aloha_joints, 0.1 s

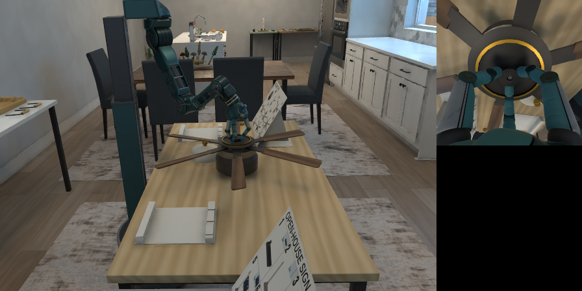R joints 54 23 102 17 -88 159, 374 -358 161, 0 0 -100, -88 47 0, 32, tips 0 -24 152, 21 12 152, -21 12 152. Torso joints 691. Base. Camera 47 -1825 723, 15 92 -37, 98 -18 -3
[0.951, 0.397, 1.787, 0.291, -1.542, 2.767, 0.21, 0.000, -0.024, 0.152, 0.021, 0.012, 0.152, -0.021, 0.012, 0.152, 0.691, 0.000, 0.000, 0.000]

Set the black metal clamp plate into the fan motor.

[0.951, 0.390, 1.778, 0.292, -1.524, 2.761, 0.11, 0.000, -0.004, 0.144, -0.008, -0.002, 0.135, 0.008, 0.002, 0.137, 0.691, 0.000, 0.000, 0.000]
